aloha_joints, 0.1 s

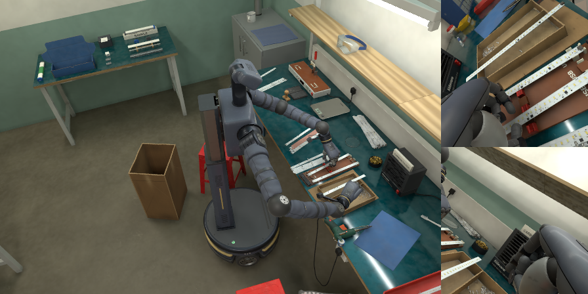R joints 36 80 -64 91 19 35 52, 542 -366 891, 53 47 -71, 53 47 71, 0, tips 21 44 80, 17 48 124, 6 43 74, -10 41 66, -22 39 60. L joints 51 11 -66 81 56 -60 -10, 524 -95 784, 0 0 -100, -36 93 0, 7, tips 18 -31 107, 18 -63 108, 7 -43 74, -10 -40 66, -22 -39 59. Torso joints 655. Base. Camera -104 -1379 2293, 1 72 -70, 99 -11 -10
[0.894, 0.183, -1.150, 1.411, 0.982, -1.048, -0.181, 0.07, 0.018, -0.031, 0.107, 0.018, -0.063, 0.108, 0.007, -0.043, 0.074, -0.010, -0.040, 0.066, -0.022, -0.039, 0.059, 0.628, 1.401, -1.120, 1.581, 0.326, 0.612, 0.910, 0.00, 0.021, 0.044, 0.080, 0.017, 0.048, 0.124, 0.006, 0.043, 0.074, -0.010, 0.041, 0.066, -0.022, 0.039, 0.060, 0.655, 0.000, 0.000, 0.000]

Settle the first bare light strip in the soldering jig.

[0.884, 0.183, -1.155, 1.402, 0.976, -1.030, -0.199, 0.07, 0.018, -0.031, 0.107, 0.018, -0.062, 0.108, 0.007, -0.043, 0.074, -0.010, -0.040, 0.066, -0.021, -0.039, 0.059, 0.628, 1.402, -1.120, 1.582, 0.327, 0.612, 0.910, 0.00, 0.021, 0.044, 0.080, 0.017, 0.048, 0.124, 0.006, 0.044, 0.075, -0.010, 0.041, 0.066, -0.022, 0.039, 0.060, 0.655, 0.000, 0.000, 0.000]
